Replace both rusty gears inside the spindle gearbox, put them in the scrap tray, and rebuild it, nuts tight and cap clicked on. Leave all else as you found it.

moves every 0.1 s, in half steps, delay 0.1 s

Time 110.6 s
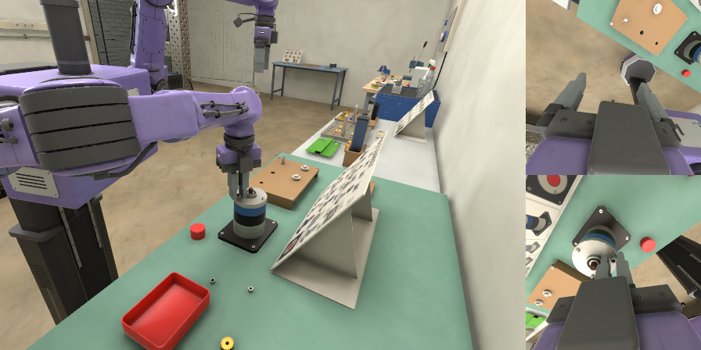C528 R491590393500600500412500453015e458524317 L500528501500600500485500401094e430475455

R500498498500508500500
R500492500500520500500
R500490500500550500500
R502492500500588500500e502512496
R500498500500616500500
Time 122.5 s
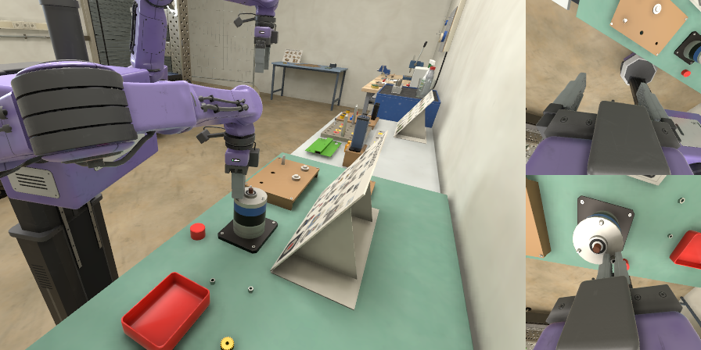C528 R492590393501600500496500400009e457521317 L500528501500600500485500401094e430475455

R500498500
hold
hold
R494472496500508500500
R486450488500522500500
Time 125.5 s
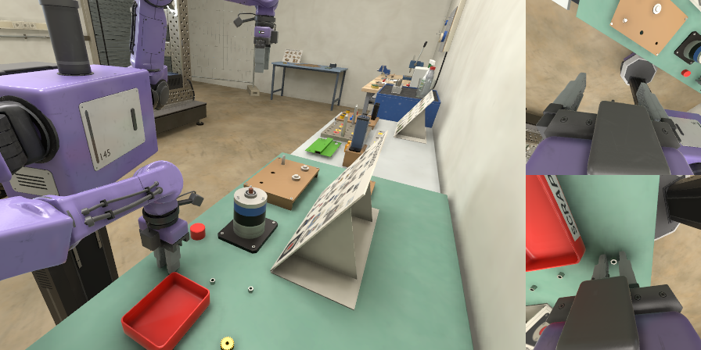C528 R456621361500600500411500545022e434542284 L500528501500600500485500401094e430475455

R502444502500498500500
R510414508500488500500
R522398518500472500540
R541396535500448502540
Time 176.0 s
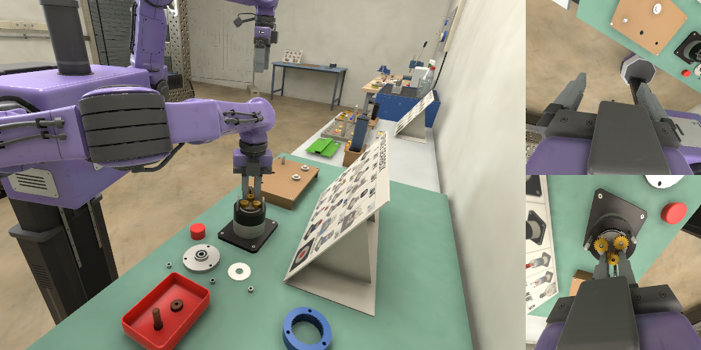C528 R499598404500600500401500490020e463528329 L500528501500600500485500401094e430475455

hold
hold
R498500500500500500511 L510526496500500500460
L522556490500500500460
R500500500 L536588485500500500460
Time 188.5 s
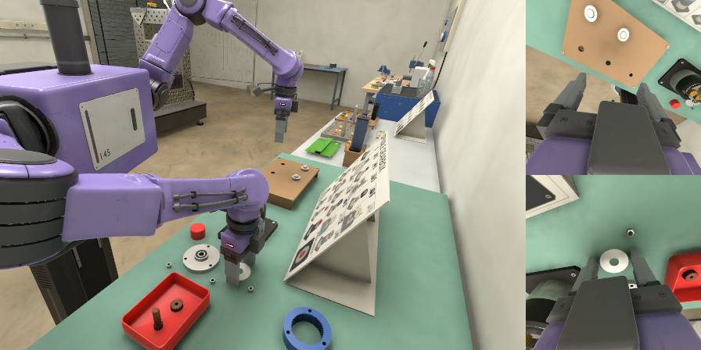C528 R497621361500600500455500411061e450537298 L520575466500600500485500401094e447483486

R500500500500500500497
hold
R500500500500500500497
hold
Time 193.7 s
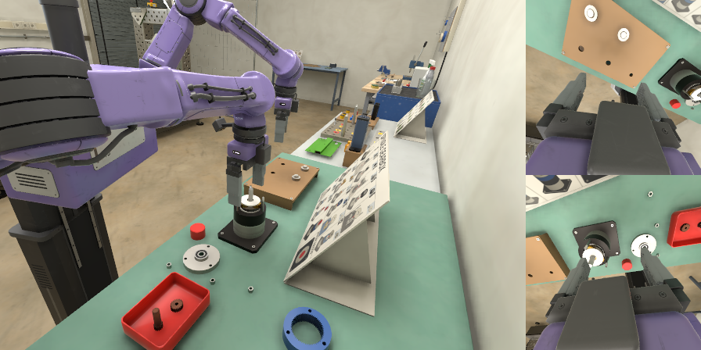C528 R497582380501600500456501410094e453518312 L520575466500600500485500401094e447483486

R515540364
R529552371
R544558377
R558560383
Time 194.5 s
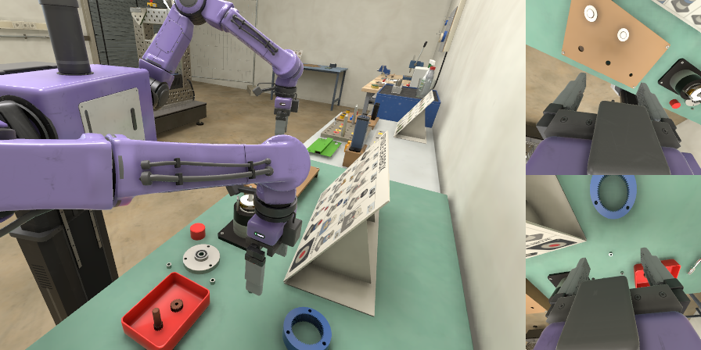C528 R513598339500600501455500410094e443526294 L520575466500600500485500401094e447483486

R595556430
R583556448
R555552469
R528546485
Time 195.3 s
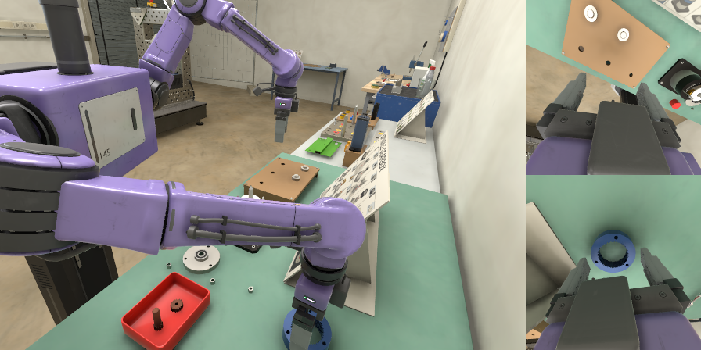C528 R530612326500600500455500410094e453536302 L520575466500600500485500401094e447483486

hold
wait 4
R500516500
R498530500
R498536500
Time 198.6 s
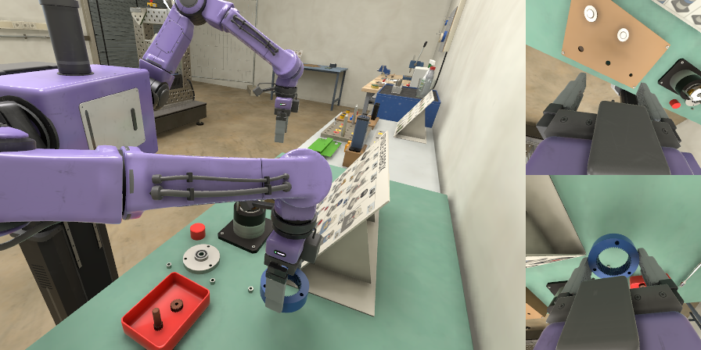C528 R516598336501600500461500408085e444528295 L520575466500600500485500401094e447483486

R422442604500484502500
R432442611502486500500
R444444617502486500500
R456444623500486500500
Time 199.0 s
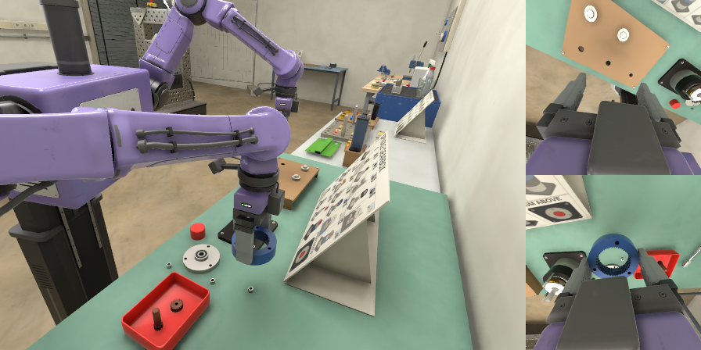C528 R502589352500600500468500405085e442522295 L520575466500600500485500401094e447483486

R471450627500484502500
R485458634500484500500
R499472636502484500500
R509486636502486500500
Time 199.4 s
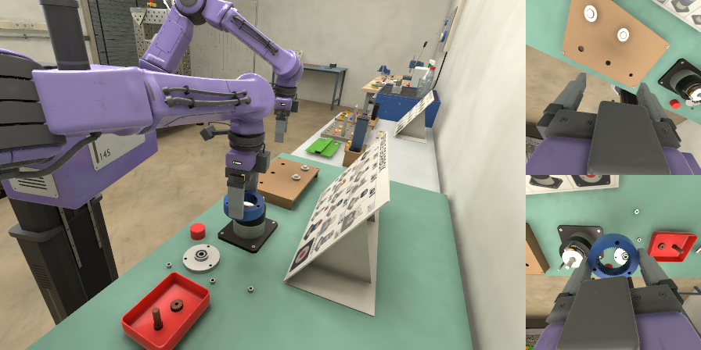C528 R497581371500600500476499403085e449517305 L520575466500600500485500401094e447483486

R516508618502488500500
R516526596500490500500
R513538560
R505538530
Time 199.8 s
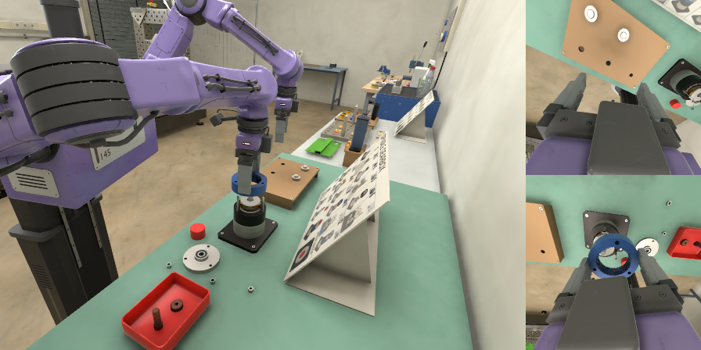C528 R499581394499600500484499401085e457517322 L520575466500600500485500401094e447483486

R502524508
hold
hold
R500498500
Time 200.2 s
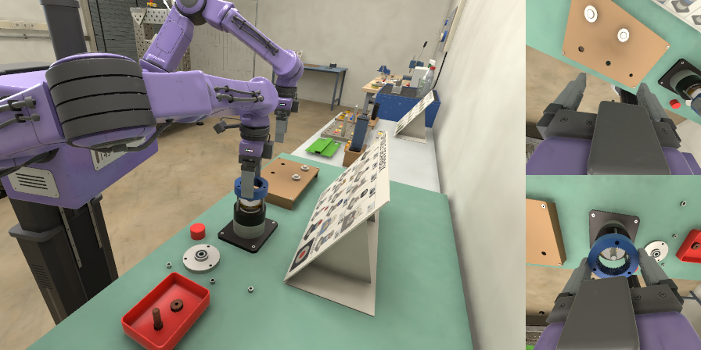C528 R499586398500600500485500401085e460519325 L520575466500600500485500401094e447483486

hold
hold
R498502500
R498508500
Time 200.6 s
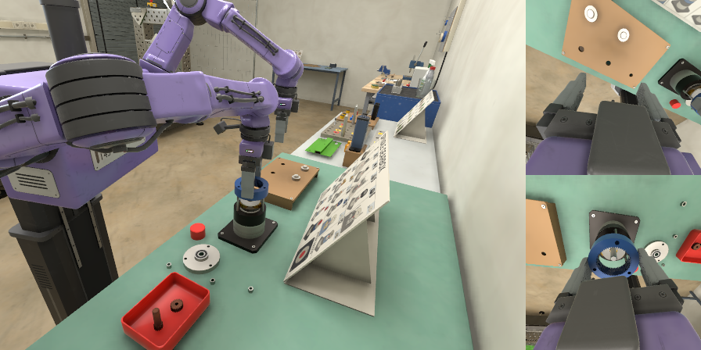C528 R500586398500600500485499401085e460520325 L520575466500600500485500401094e447483486

R498510500
R500508500
R500504500
hold
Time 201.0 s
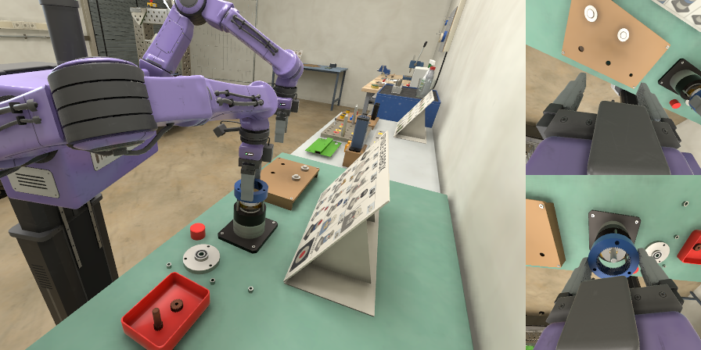C528 R499588398500600500485500401085e460520325 L520575466500600500485500401094e447483486

hold
hold
R500508500
R500518500
R500524500
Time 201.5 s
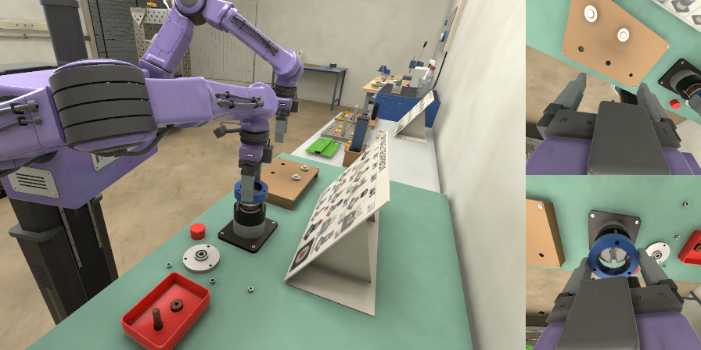C528 R499589398500600500485500401085e460521325 L520575466500600500485500401094e447483486

R500522500
R500518500
R500512500
hold
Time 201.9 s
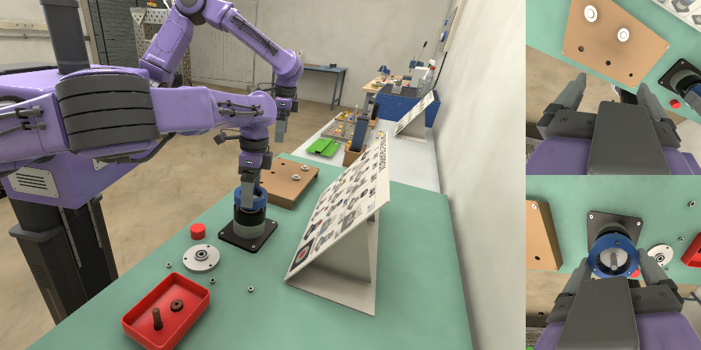C528 R499593398499600500486500401085e461523325 L520575466500600500485500401094e447483486

hold
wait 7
R500506500
R500514500
R500518498
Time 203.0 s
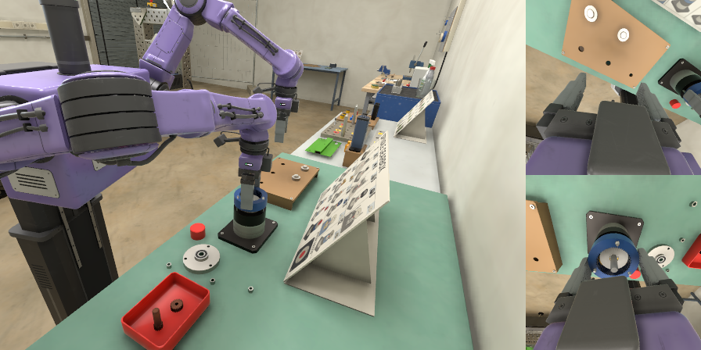C528 R499595398499600500486500401085e461524325 L520575466500600500485500401094e447483486

R500514500
hold
R500506500500500498510
hold
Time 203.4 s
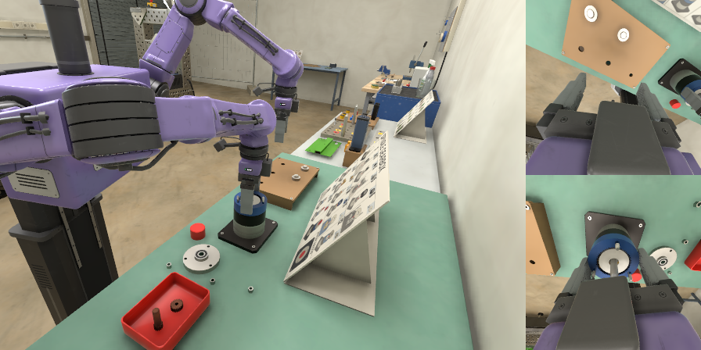C528 R499598398499600500485500401085e462525325 L520575466500600500485500401094e447483486

hold
hold
R498496500
R498472500
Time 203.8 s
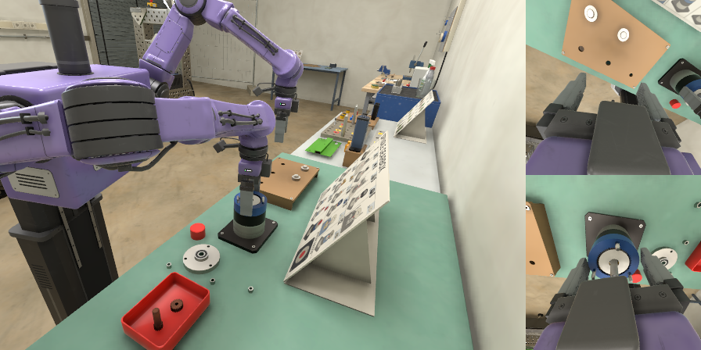C528 R499598398500600500485500401094e462525325 L520575466500600500485500401094e447483486

R496442498
R486416486500506500500
R473408467500512500500
R449430443500522500500
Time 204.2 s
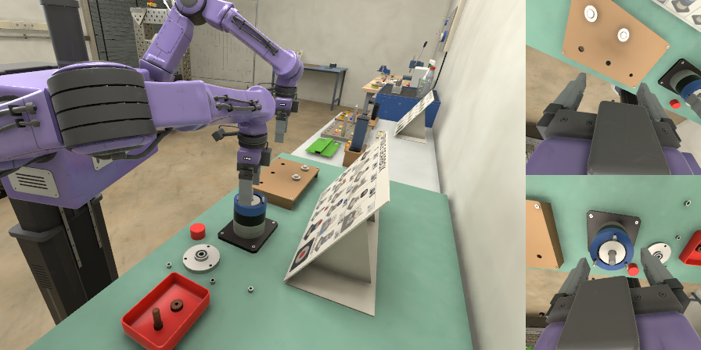C528 R498588397500600500484500401094e460521324 L520575466500600500485500401094e447483486

R430464421500528502500
R416492406500534502500e444502395
R414512402500536502500
R426542414500532502500
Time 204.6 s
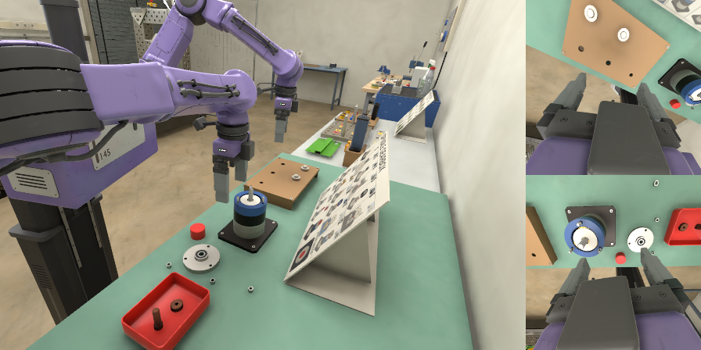C528 R487582384501600500468500405094e452517311 L520575466500600500485500401094e447483486

R437576433500526502500
R451604449500520502500
R463616459498516502500
R473610469
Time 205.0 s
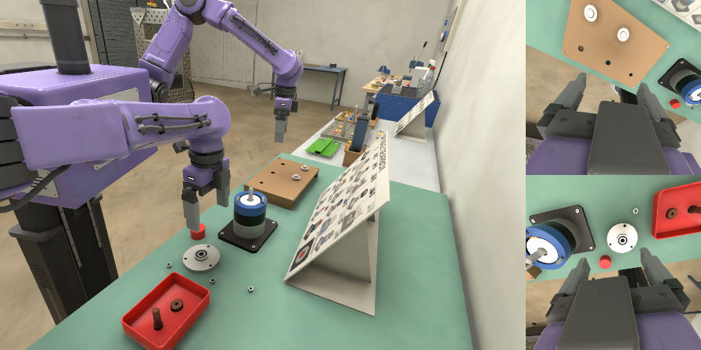C528 R477595372500600500454501411094e444523297 L520575466500600500485500401094e447483486

R478598478500508500500
R486574488
R492552496
R498528500
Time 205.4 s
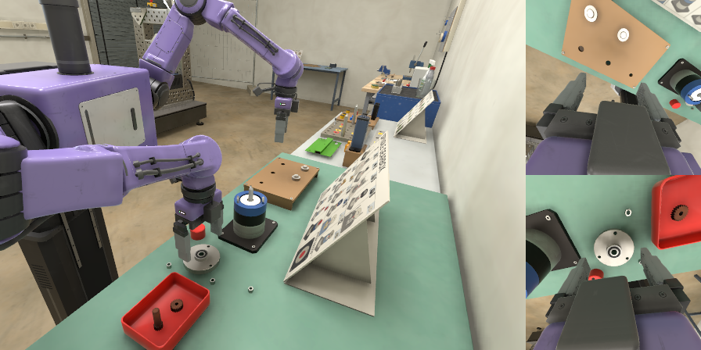C528 R473611369500600500450500413094e444530294 L520575466500600500485500401094e447483486

R500514500
hold
hold
hold
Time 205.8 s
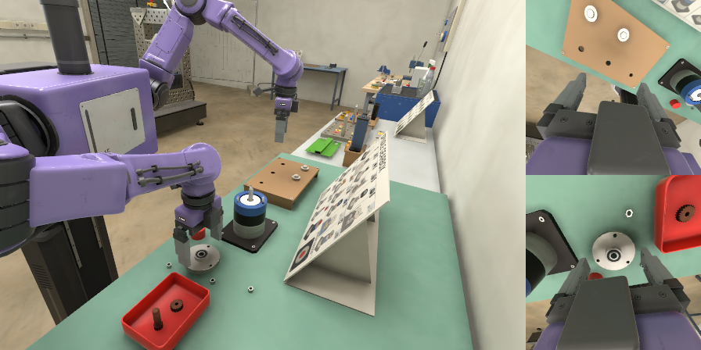C528 R473613368500600500450500414094e445532294 L520575466500600500485500401094e447483486

hold
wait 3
R500518500500498500500
R500534500500496500500
R500544500
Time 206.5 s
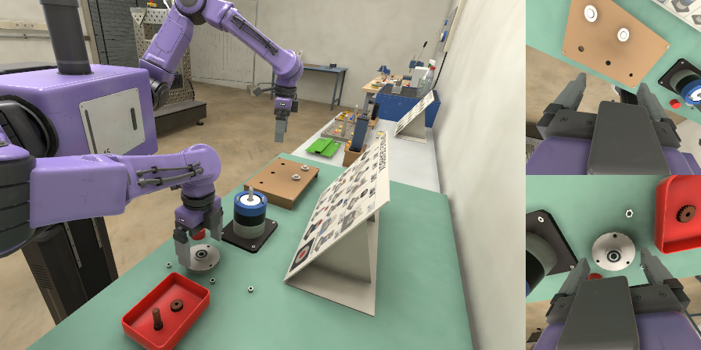C528 R473615369500600500450500413094e445532294 L520575466500600500485500401094e447483486

R500538500
hold
R500510500
hold
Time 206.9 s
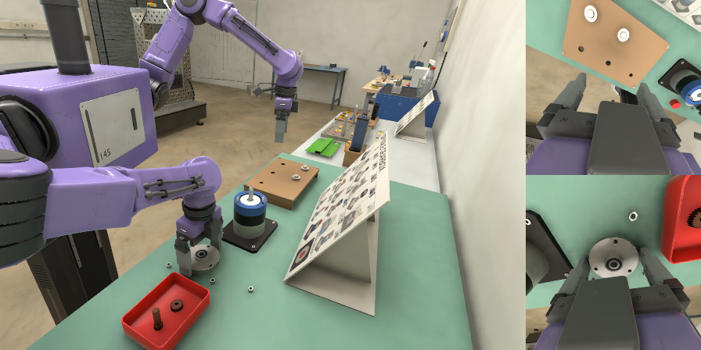C528 R473620368500600500451500413094e446535295 L520575466500600500485500401094e447483486

hold
hold
R500500500500500500460
R498500500500500500460
R498500500500500500460
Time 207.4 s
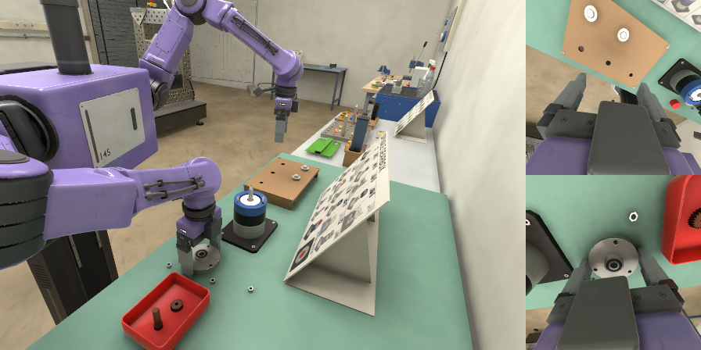C528 R473621369500600500451500413085e446535295 L520575466500600500485500401094e447483486

R498500500500500500490
R500488500500500500490
R500468500500500500490
R500458500
hold
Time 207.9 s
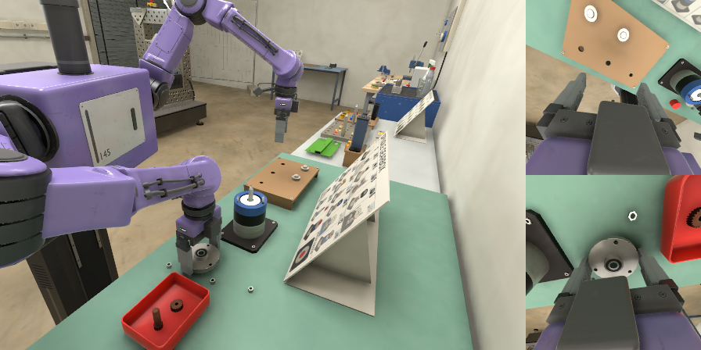C528 R473619368500600500451500413086e446534295 L520575466500600500485500401094e447483486

R500484500
hold
hold
hold
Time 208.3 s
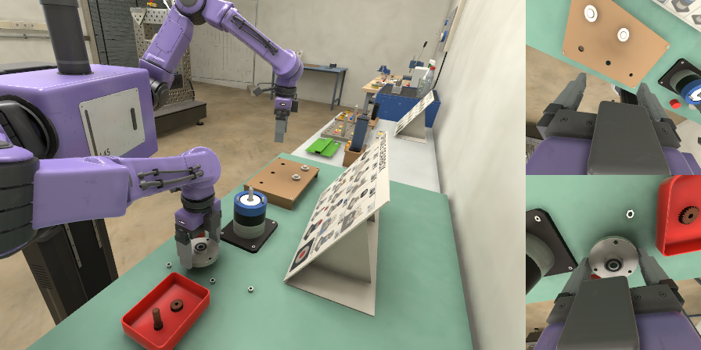C528 R473615368500600500451500413086e445532294 L520575466500600500485500401094e447483486

R500468502
R504438506500498500500e492478500
R516406518500494500500e496460508
R525392531498490500500e508456524
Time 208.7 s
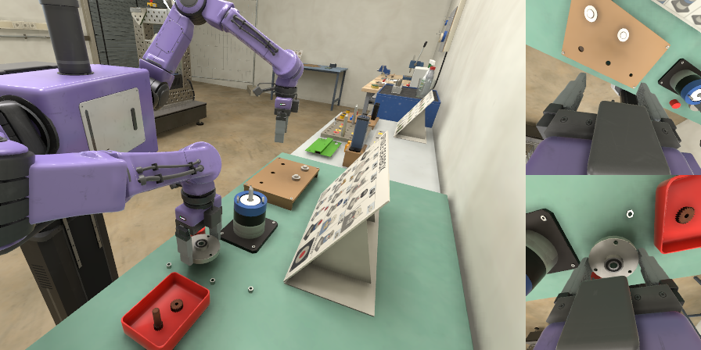C528 R474611369500600500452500413086e444530294 L520575466500600500485500401094e447483486

R537384543498486500500e517448538
R545386553500484500500
R555396563500482502500
R563414571500480500500
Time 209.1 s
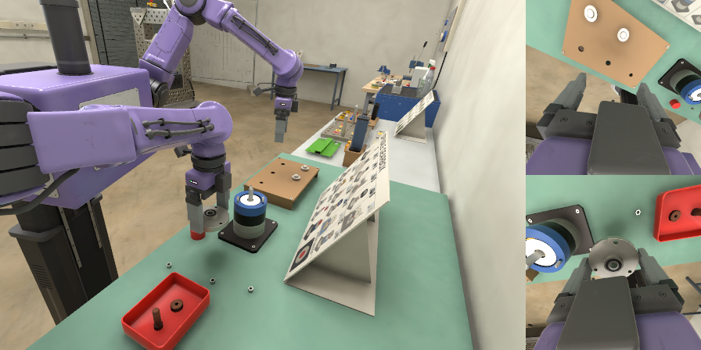C528 R479592375500600500458500409086e446522299 L520575466500600500485500401094e447483486

R574444584500476500500
R580474590502472500500
R576502586502474500500
R565522571502478498500
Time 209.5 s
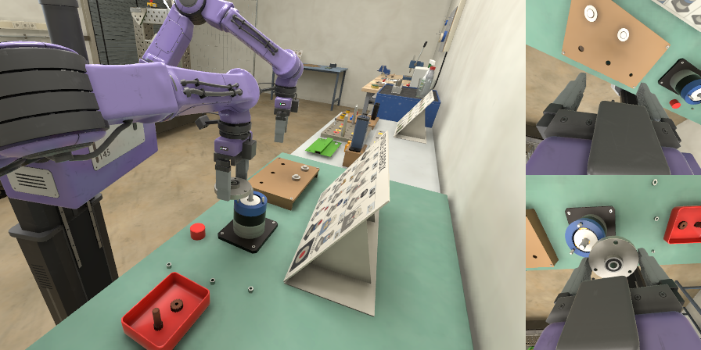C528 R491581388499600499471499404086e454517314 L520575466500600500485500401094e447483486

R541534545
R520536520
R506526504500498498500
hold
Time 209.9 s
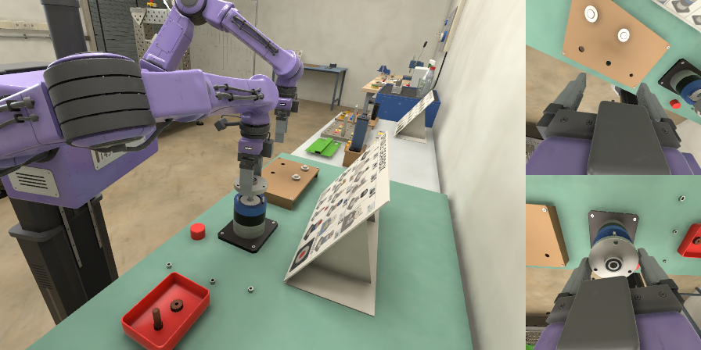C528 R499585398499600500480500402086e460520325 L520575466500600500485500401094e447483486

hold
hold
hold
R498498500
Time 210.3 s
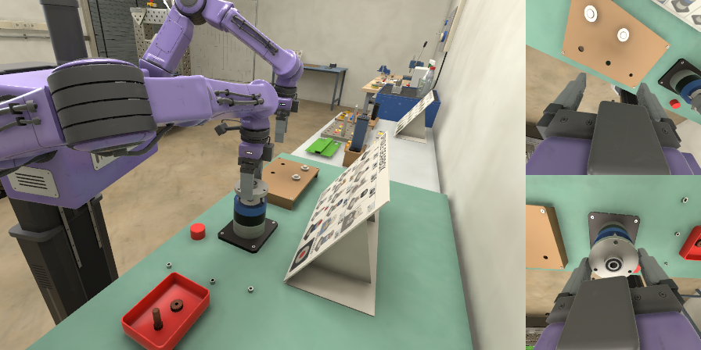C528 R500587398500600500480500402086e460521325 L520575466500600500485500401094e447483486

hold
hold
hold
R498498500
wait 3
R500502500
R500506500
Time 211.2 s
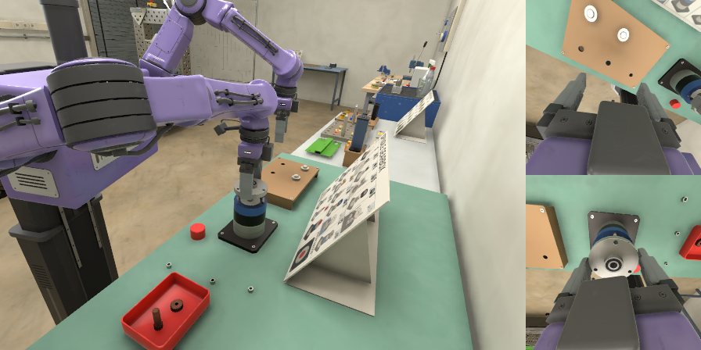C528 R499587398500600500480500402086e460520325 L520575466500600500485500401094e447483486

hold
R500506500
hold
hold
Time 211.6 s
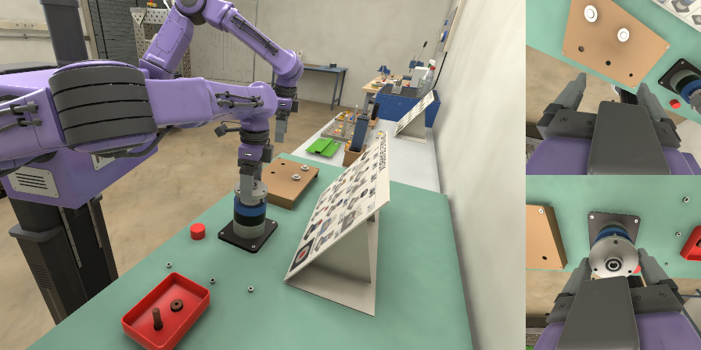C528 R499588398500600500480500402086e460521325 L520575466500600500485500401094e447483486

hold
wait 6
R498504500
R498508500
R498512498
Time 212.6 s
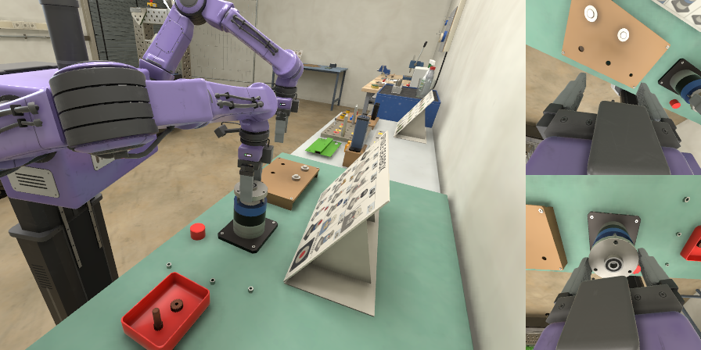C528 R499589398500600500480500402086e460521325 L520575466500600500485500401094e447483486

R500510498
hold
hold
hold
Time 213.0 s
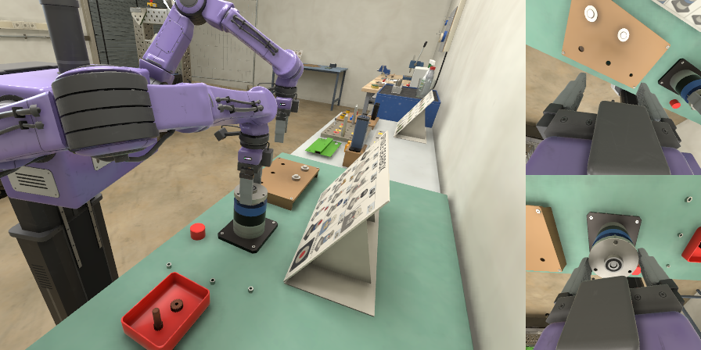C528 R499591398500600500480500402086e460522325 L520575466500600500485500401094e447483486

R498498500
hold
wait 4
R500506500
R500514500
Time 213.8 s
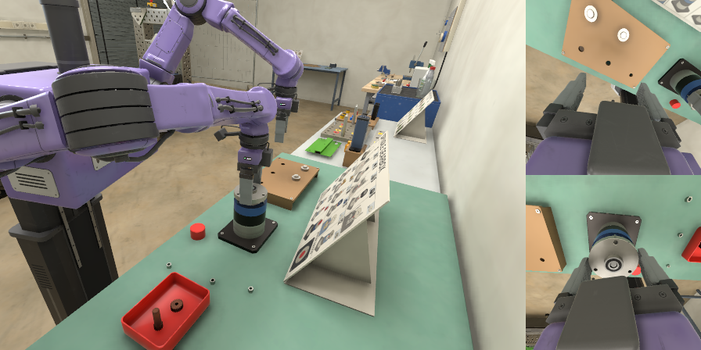C528 R499591398500600500480500402086e461522325 L520575466500600500485500401094e447483486

R500518500
R500514500
R498510500
R498506500500500500510
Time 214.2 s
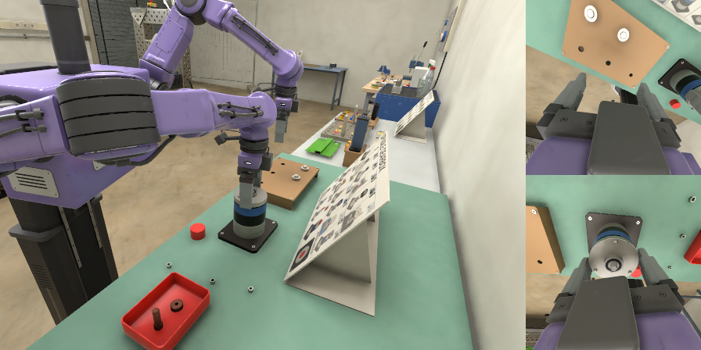C528 R499594398500600500480500402086e461523325 L520575466500600500485500401094e447483486

hold
hold
hold
R500496500
R500472500
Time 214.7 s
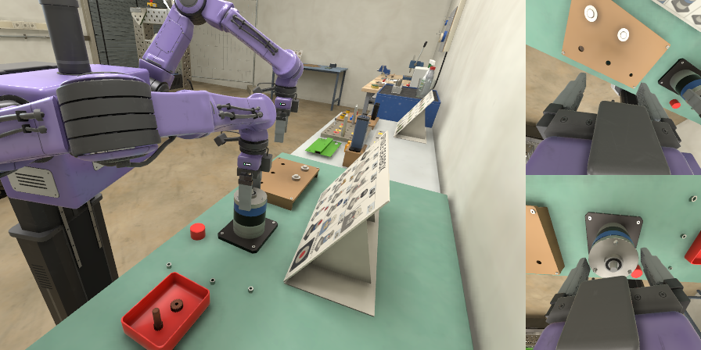C528 R499594398500600500480500402094e461524325 L520575466500600500485500401094e447483486

R496446496500504500500
R476430480500528500500
R451432459500558500460
R427454439500588500460
